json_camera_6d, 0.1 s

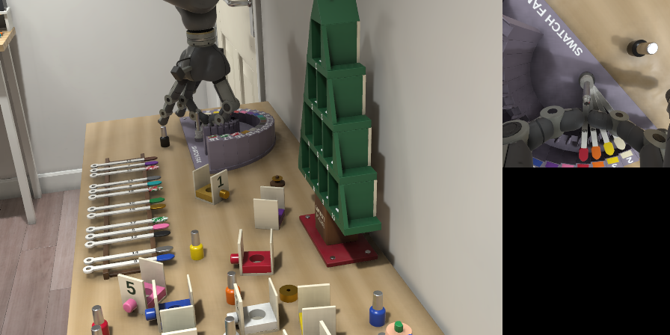R -92 -99 1394, 6 91 41, -83 -18 53, 3, tips 0 -15 158, 30 108 170, 0 12 160, -30 108 170. Camera 513, -6 -91 -41
{"arm": {"position": [-0.092, -0.099, 1.394], "rotation": [-0.558, 0.373, -0.741, -0.828, -0.182, 0.531], "gripper": 0.003, "thumb": [0.000, -0.015, 0.158], "index": [0.030, 0.108, 0.170], "middle": [0.000, 0.012, 0.160], "ring": [-0.030, 0.108, 0.170]}}

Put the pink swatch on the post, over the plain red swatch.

{"arm": {"position": [-0.093, -0.125, 1.381], "rotation": [-0.557, 0.374, -0.741, -0.828, -0.181, 0.531], "gripper": 0.005, "thumb": [0.000, -0.015, 0.158], "index": [0.030, 0.117, 0.163], "middle": [0.000, 0.013, 0.160], "ring": [-0.030, 0.117, 0.163]}}
